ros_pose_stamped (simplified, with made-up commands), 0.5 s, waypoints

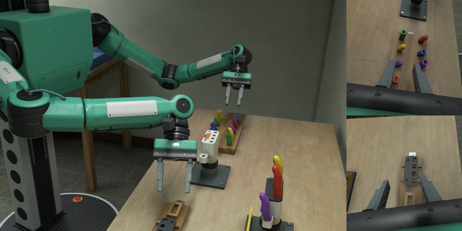R 751 -238 890, 29 -58 -76, -90 -44 0, 58. L 669 341 914, 18 -68 -71, -97 -25 0, 34. Base. Camera 1161 -931 1431, -47 79 -39, 86 51 1
right_pose: {position: {x: 0.7512, y: -0.2378, z: 0.8898}, orientation: {x: 0.796, y: -0.495, z: 0.295, w: 0.183}}
right_gripper: {position: 0.0580}
left_pose: {position: {x: 0.6692, y: 0.3413, z: 0.9138}, orientation: {x: 0.731, y: -0.565, z: 0.303, w: 0.234}}
left_gripper: {position: 0.0340}
base: {forward: 0.0000, left: 0.0000, turn_left: 0.000}

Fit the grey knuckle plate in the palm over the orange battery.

right_pose: {position: {x: 0.7607, y: -0.2949, z: 0.8403}, orientation: {x: 0.744, y: -0.574, z: 0.266, w: 0.214}}
left_pose: {position: {x: 0.6692, y: 0.3413, z: 0.9137}, orientation: {x: 0.731, y: -0.565, z: 0.303, w: 0.234}}
base: {forward: 0.0000, left: -0.0002, turn_left: 0.000}
